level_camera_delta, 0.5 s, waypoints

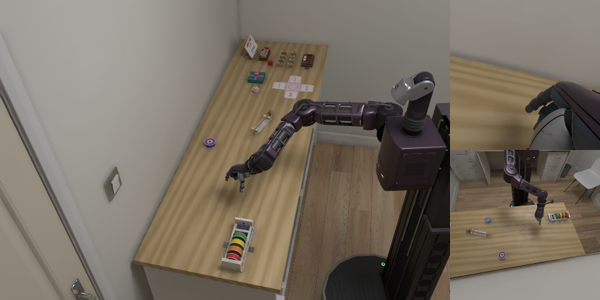R -52 1326 1272, -26 95 -15, -69 -7 72, 50, tips 13 -3 105, 13 81 105, 6 37 62, -9 34 55, -18 33 49. Base. Camera 2271, -4 67 74, 100 7 0

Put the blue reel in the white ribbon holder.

R596506669547481469499t500500500i500501500m500500500r500500500l500500500
